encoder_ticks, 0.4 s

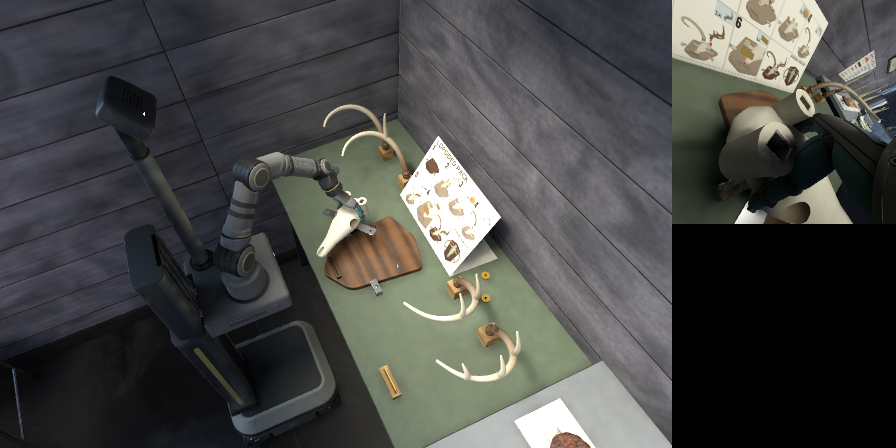R joints -43 35 -15 99 -36 52 110, 487 134 130, -4 -1 -100, 56 -83 -1, 81, tips 14 -10 103, 19 91 102, 4 93 104. Torso joints 590. Base. Camera 151 -884 1460, 16 59 -79, 92 -38 -9
1560,2447,1877,3177,1637,2641,3295,81,14,-10,103,19,91,102,4,93,104,590,0,0,2048

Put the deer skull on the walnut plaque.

1695,2570,1856,3021,1752,2722,3288,75,12,22,104,18,67,106,4,74,105,590,0,0,2048
